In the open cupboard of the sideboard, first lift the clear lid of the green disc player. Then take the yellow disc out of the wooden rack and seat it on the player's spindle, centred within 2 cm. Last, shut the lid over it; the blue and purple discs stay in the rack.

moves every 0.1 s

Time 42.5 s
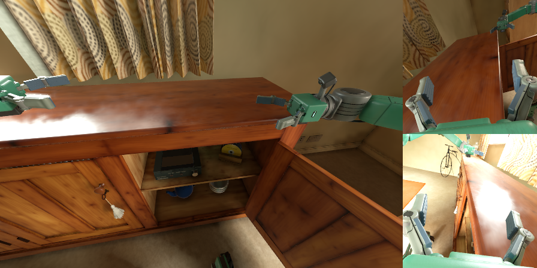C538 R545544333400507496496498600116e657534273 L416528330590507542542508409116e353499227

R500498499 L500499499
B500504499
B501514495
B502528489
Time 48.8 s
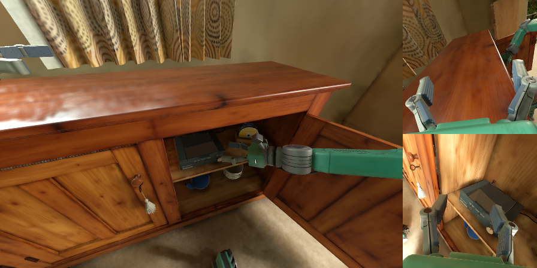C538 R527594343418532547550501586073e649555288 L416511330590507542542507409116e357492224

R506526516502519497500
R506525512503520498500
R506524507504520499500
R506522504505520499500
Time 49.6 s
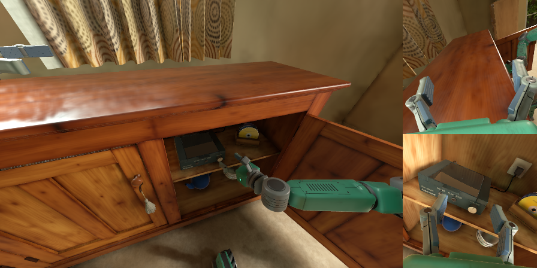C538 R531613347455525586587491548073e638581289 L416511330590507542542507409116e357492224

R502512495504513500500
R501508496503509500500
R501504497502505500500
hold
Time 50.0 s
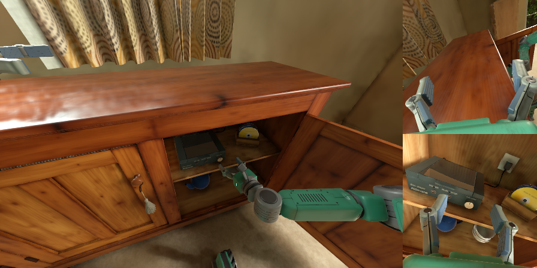C538 R532617346465522591592490537073e633589288 L416511330590507542542508409116e357492224

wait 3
R500498500
hold
hold
R500498499
hold
hold
R499501504501499498500
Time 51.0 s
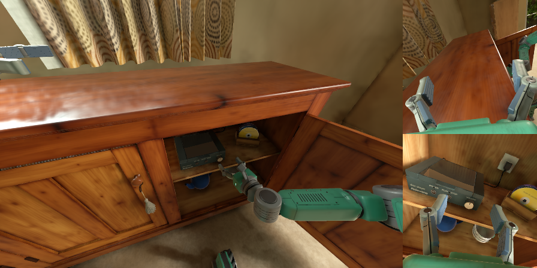C538 R532616346466522591592490537073e633589288 L416511330590507542542507409116e357492224

R497505509502497495500
R494511517503494491500
R491516523504491488500e493499509
R489519527505490486500e490500511
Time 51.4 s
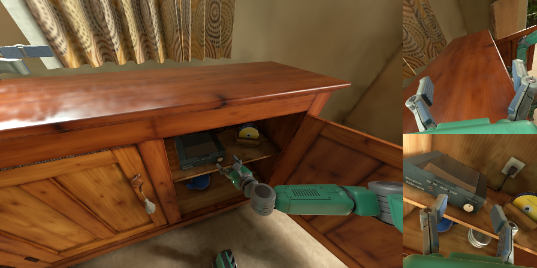C538 R530620351462523590588480542073e631589291 L416511330590507542542507409116e357492224

R488520529505490485500e488499514
R487518531505490485500e486498517
R486516532504490487500
R486510528503493492500
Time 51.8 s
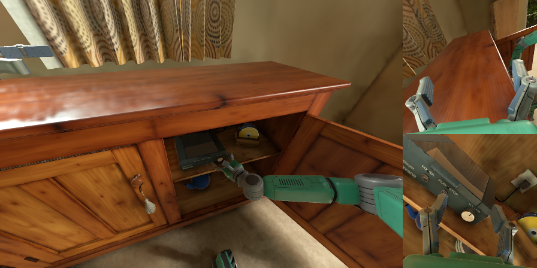C538 R524629366454525585574457553073e626588297 L416511330590507542542507409116e357492224

R488504523
R491501516498501502500
R494498511495502507500
R497497505493503511500
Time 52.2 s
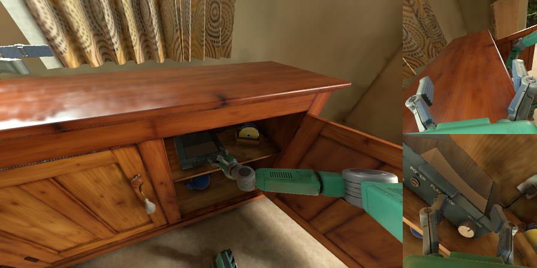C538 R519630373452526584574459554073e621589301 L416511330590507542542507409116e357492224

R499498501492504513500
R500498500494504511500
R500498500496503508500
L501499499
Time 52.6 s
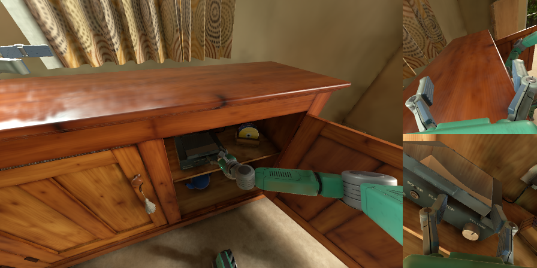C538 R519630374453526584581476553073e620590300 L416511330590507542542508409116e357492224

R501501499499500502500
hold
hold
R500495499499501502500
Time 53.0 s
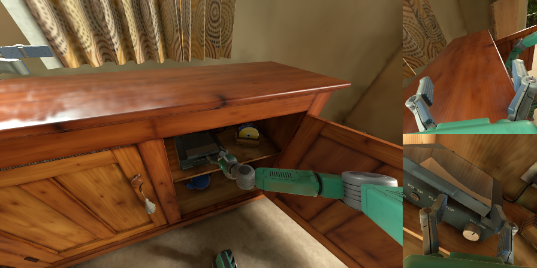C538 R519630374452525584582477553073e620591300 L416511330590507542542508409116e357492224

R500488499500501506500
R499476499503502511500
R499468500505502514500e502508491
R498464502507501516500
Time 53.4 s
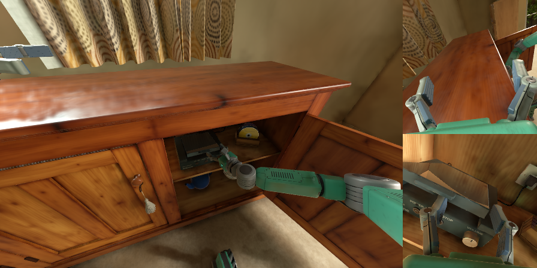C538 R518622374451517586585487551073e621592298 L416511330590507542542507409116e357492224

R499463506509501517500
R497460511511500516500
R496457516513500514500
R494455523513500511500
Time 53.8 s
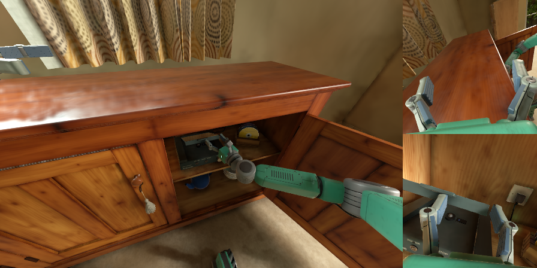C538 R517608377450496587587498550073e619595296 L416511330590507542542507409116e357492224

R491456528512500509500
R490460534509500506500e477500516
R489465537505500503500e476497519
R488470539
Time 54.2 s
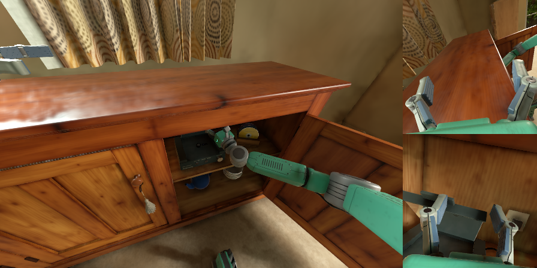C538 R513590392452478585587500550073e611595302 L416512330590507542542508409116e357492224

R489476537498500499500
R491483529
R495489519498500499500
R498496508
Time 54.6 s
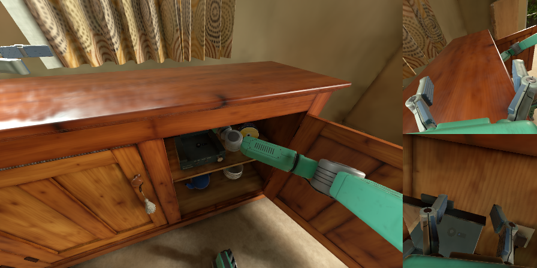C538 R509583405451480585587500550073e604590310 L416511330590507542542507409116e357492223

R500498502
hold
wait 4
R501498498
hold
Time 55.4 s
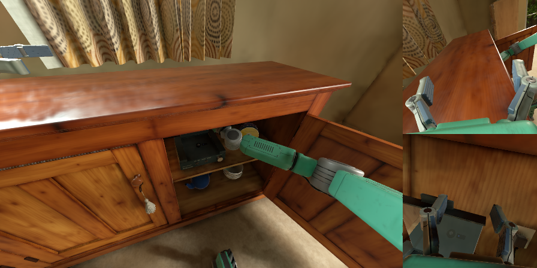C538 R508582405451480585587500550073e604590310 L416511330590507542542507409116e357492223

hold
R501499500
R501499499500500500540
R503499494501500500540
R506500487502501501540
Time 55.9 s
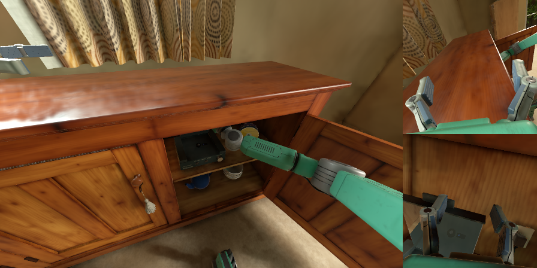C538 R509583404451480585587500550073e605590310 L416511330590507542542507409116e357492223

R513504481501503501540
R520509478499505501540
R531517485495509500533
R539524495491512499500
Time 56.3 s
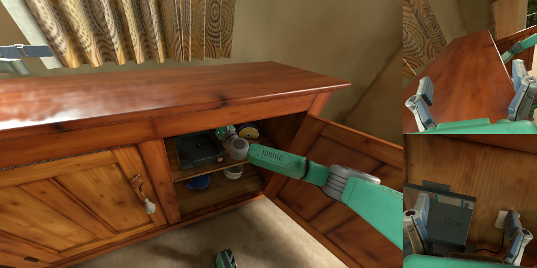C538 R519588397460483590591502541113e612591305 L416511330590507542542508409116e357492223

R544526501488514498500e516499490
R545526502487515498500e515499490
R546526501487516498500
R545526500487515498500
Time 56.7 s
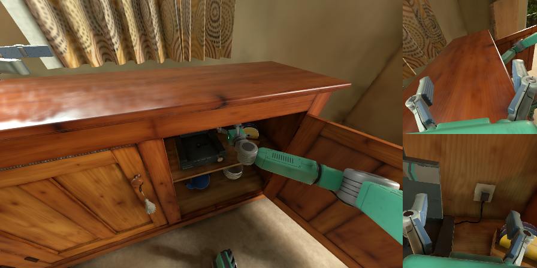C538 R535598398477499597597505523116e619591301 L416512330590507542542508409116e357492223

R545526500487515498500
R546526500487515498500
R546527500487515498500
R546526500487515498500e506499495
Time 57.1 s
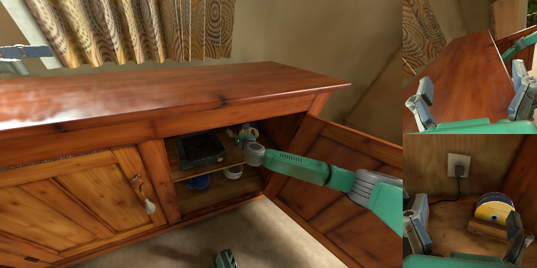C538 R554610398498518598600504501116e625588298 L416512330590507542542507409116e357492224

R543524501488515498500
R539521501489513498500
R530516501492510499500
R519510500495507500500
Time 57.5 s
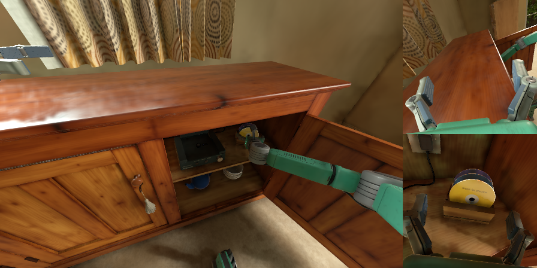C538 R571620399517533593598500482116e627587297 L416512330590507542542508409116e357492224

R509504500497503500500
hold
hold
hold
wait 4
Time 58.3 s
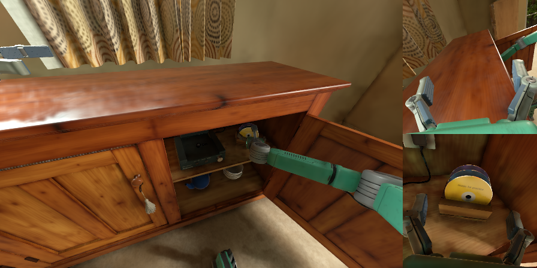C538 R572621399519535592598500480116e627587297 L416512330590507542542507409116e357492224

R500501504498500500500
R501504509496500501500
R503508517492499502500
R505512524488498502500
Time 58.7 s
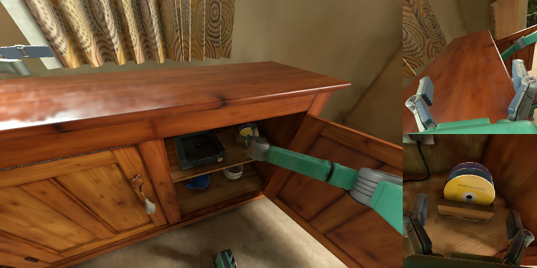C538 R572623403518540590598500480116e625586299 L416512330590507542542507409116e357492224

R506514528488497502500
R506514526490498502500
R504511520
R503506514498499501500
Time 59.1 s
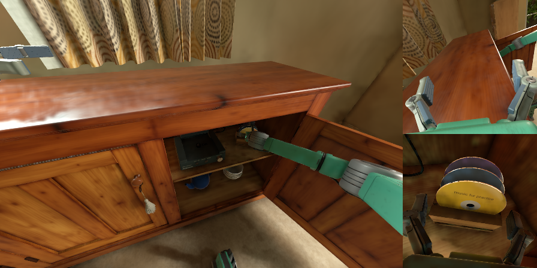C538 R574629413515553584599500483116e620584304 L416512330590507542542507409116e357492223

R502504508
R501501505
Re495505500
R501499500
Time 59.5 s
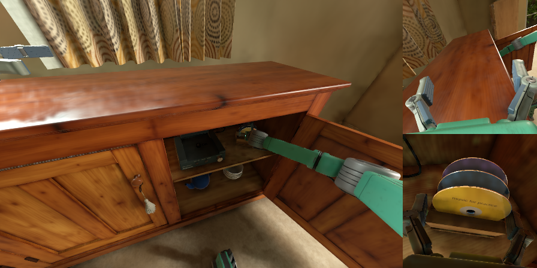C538 R575631416514553584599500484116e618585305 L416512330590507542542507409116e357492223

hold
hold
R500498499500500500489
hold
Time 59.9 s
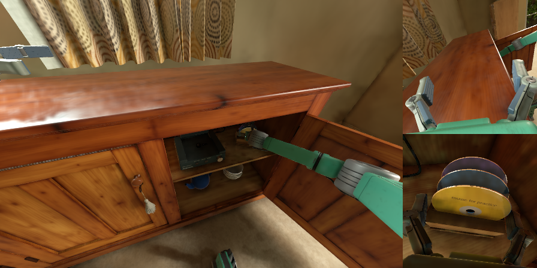C538 R575631416514553583599500484116e618585305 L416512330590507542542508409116e357492223

hold
hold
hold
hold
R500498500500500500495
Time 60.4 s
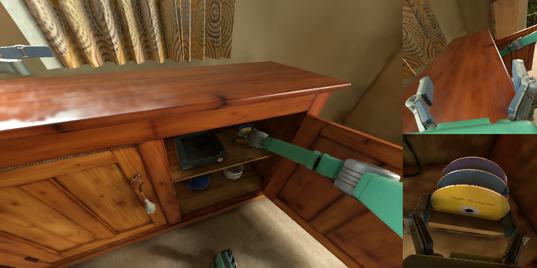C538 R575631416514553583599500484109e618585305 L416512330590507542542507409116e357492223

R500495500
R500490499
R501483499
R501476499501500499500
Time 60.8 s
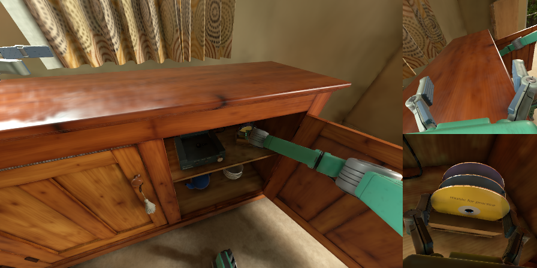C538 R575629416514554583599500484109e619584305 L416512330590507542542507409116e357492223

R498469497502498496500
R495467493502494492500
R489475487501486483500
R483486481498480475500
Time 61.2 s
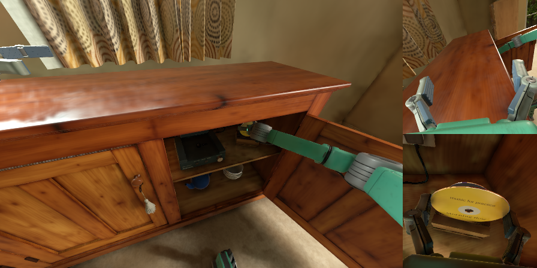C538 R573616413512550586599487493108e624578305 L416512330590507542542508409116e357492223

R479494479497477470500e507489501
R479495479497477470500e504491502
R478496480497477469500e503490503
R478496481498477470500e501489505
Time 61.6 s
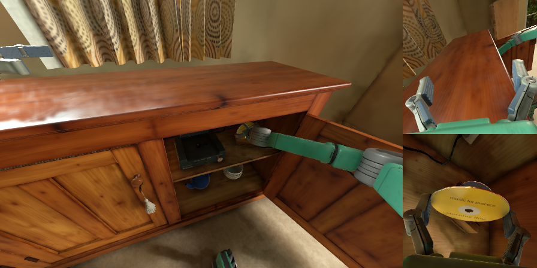C538 R564615405506549587581447525108e627573306 L416511330590507542542507409116e357492223

R478497482498476470500e500489505
R478498482498476470500
R476498483499477469500
R476499483499477469500
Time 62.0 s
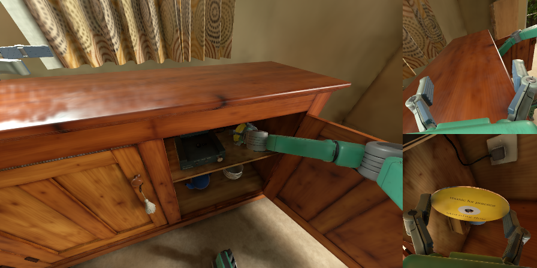C538 R555614397498551586538421547108e626569308 L416512330590507542542508409116e357492223

R475499483499476470500
R475499483500476470500
R474500484501476470500e490493510
R473500484501476470500e488493511
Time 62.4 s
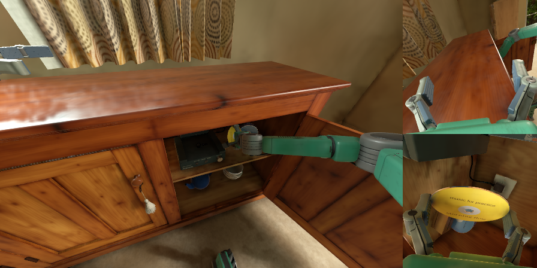C538 R544615391492552585484415551108e624564312 L416512330590507542542507409116e357492223

R473501484500476471500e487491512
R472501485501475471500
R470502485502475471500
R469502485502475471500
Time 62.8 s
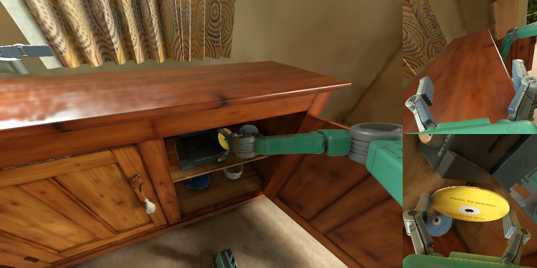C538 R532616384485556582435432534108e618559317 L416511330590507542542507409116e357492223

R468503484502475471500
R466504485503474472500e472487516
R464505485503474472500e468488516
R463506485503474472500e464487516
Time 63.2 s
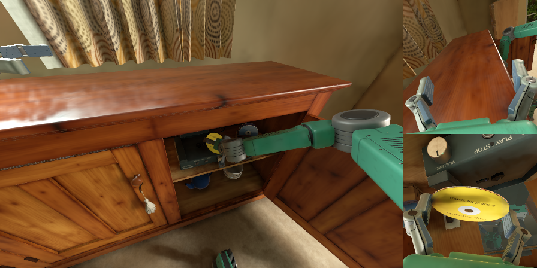C538 R518618378480560578406465502108e606554324 L416511330590507542542508409116e357492223

R465506486503477475500e464488514
R469505488503480479500e468490511
R477503491502485485500
R486503494501491491500
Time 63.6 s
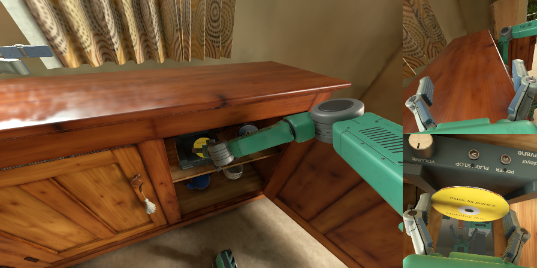C538 R505621373477563574404496473108e594549329 L416512330590507542542507409116e357492223

R493500498500495496500
hold
R501498500500500500500
hold
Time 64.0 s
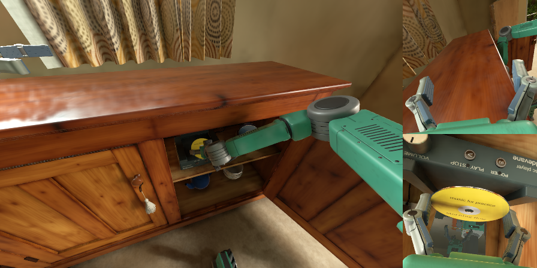C538 R503621373476564573405500469108e592548329 L416511330590507542542507409116e357492223

hold
hold
hold
hold
R502499499
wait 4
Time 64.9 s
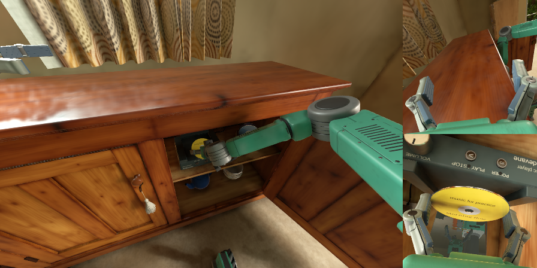C538 R504621373477564573405500469108e592548329 L416511330590507542542507409116e357492223

R500498499e505516497
Re511531493
Re513539490
Re511538489
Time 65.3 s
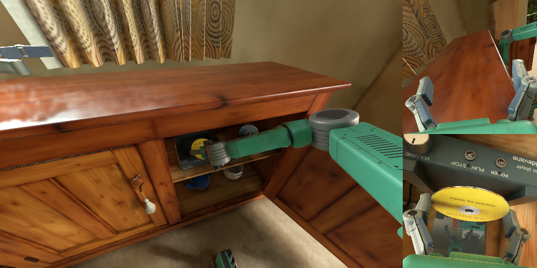C538 R504622373477565573405500470108e596558327 L416512330590507542542508409116e357492223

Re509537488
Re507538486
Re504538485
R500499500e502537484
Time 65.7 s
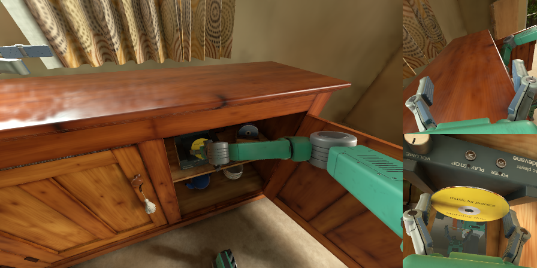C538 R504621373477565573405500469108e599573321 L416512330590507542542507409116e357492223

Re499537483
Re497537481
Re495536480
Re493535479
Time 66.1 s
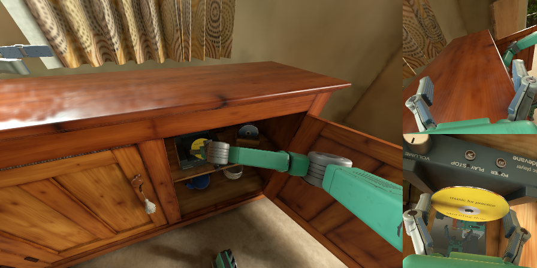C538 R503621373477565573405500469108e599588314 L416512330590507542542508409116e357492223

Re492532480
Re494521486
hold
hold
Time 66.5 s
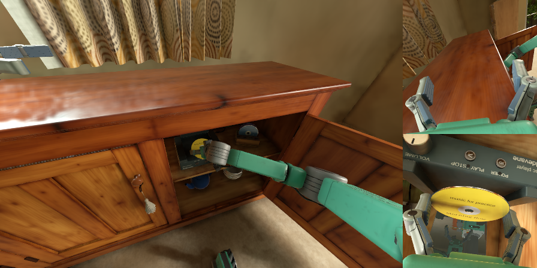C538 R503622373477564573405500469108e596597308 L416512330590507542542507409116e357492223

R501498500
hold
R501499501
R499500504499500500500
R498501508498500500500
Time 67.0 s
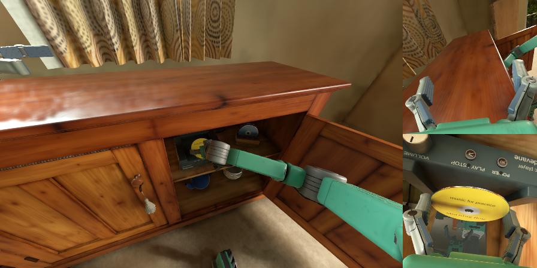C538 R503622374477565572405500470108e596597308 L416512330590507542542507409116e357492224

R496503515496500499500
R493506522495500498500e482495509
R490508529493500498500e476493512
R491510531491500497500e472490514
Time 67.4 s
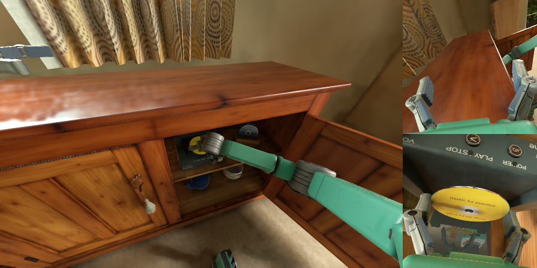C538 R500625383478570568405500470108e589594312 L416512330590507542542507409116e357492224

R493511528487500496500e470486515
R494511521485500496500e470485514
R496510512487500496500e475488510
R498509505491500497500
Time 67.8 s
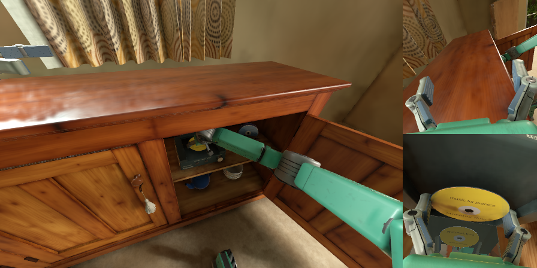C538 R497631392484584552405500470108e578589317 L416512330590507542542507409116e357492223

R500507501
R501505500498500500500
R501503499
hold
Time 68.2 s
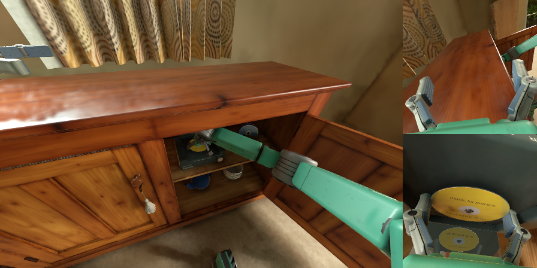C538 R497633393484586549405500470108e576588318 L416512330590507542542507409116e357492223

hold
hold
R501499500500500500510
hold
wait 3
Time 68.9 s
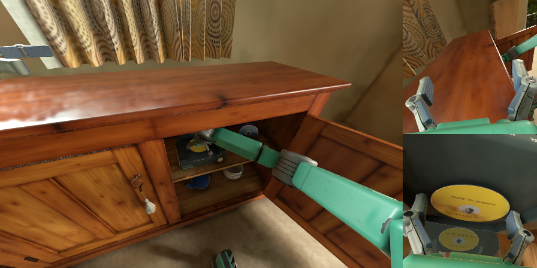C538 R497633393484586549405500470116e576588318 L416512330590507542542507409116e357492223

hold
R501498499501500501500
R501495497502500501500
R502492495504500501500
R503487492507500502500
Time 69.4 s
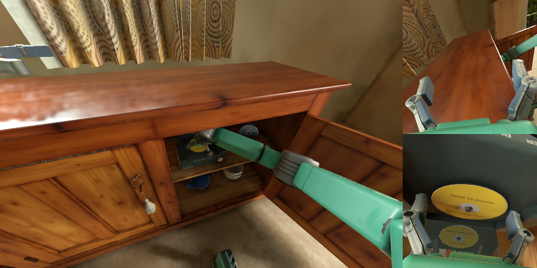C538 R498632392483584552405500470116e578589317 L416512330590507542542507409116e357492223

R505484489510500503500
R506481486514500504500e522511490
R506481485517500505500e524514487
R506482483518500506500e523515485
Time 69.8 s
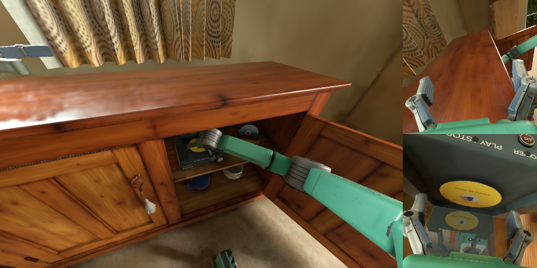C538 R500625386479572566405500470116e587592314 L416511330590507542542507409116e357492223

R506483483518500506500e521514484
R506483484519500506500
R505484485518500506500
R505486486515500505500
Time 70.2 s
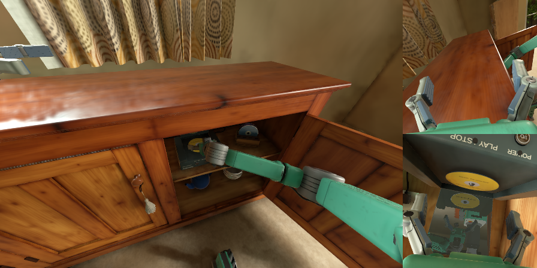C538 R502619380474550582405500470116e596598307 L416512330590507542542508409116e357492223

R503488488512500504500
R503492493509500503500
R502495496506500502500e502507493
R501497498
